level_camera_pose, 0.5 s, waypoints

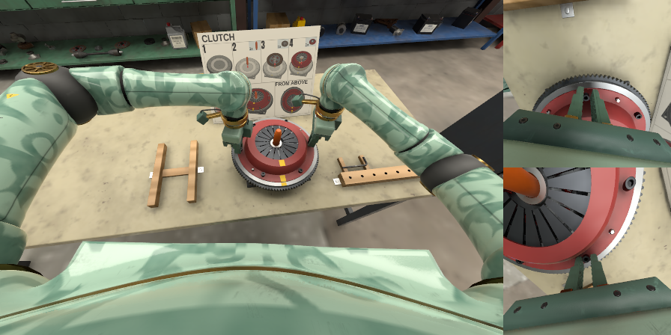R 204 447 353, 0 100 0, 21 0 98, 15. L -43 447 327, 0 100 1, 20 -1 98, 15. Base. Camera 529, 0 87 49, 100 0 0
R551612338500600500521500598015 L489612332500600501520499598015 B500500500

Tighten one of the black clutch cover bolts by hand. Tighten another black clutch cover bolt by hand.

R551611340500600501447499584010 L490612330500600500446500584010
